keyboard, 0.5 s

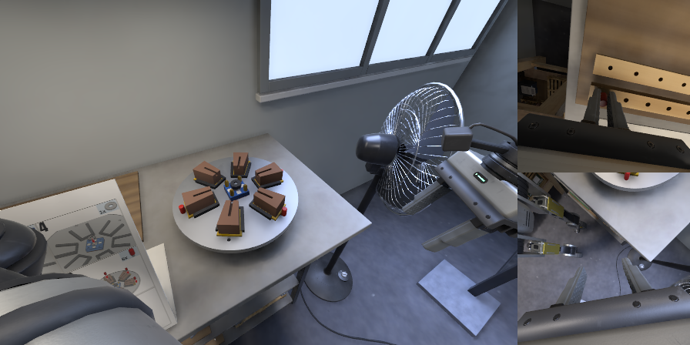R 274 275 186, -34 94 4, 12 0 99, 60. L -654 427 134, 0 100 0, 89 0 46, 12. Base. Head 28 41. Camera 1352, 0 65 76, 100 0 0

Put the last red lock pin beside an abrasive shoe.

L> d53 r53 w33 e11 x12
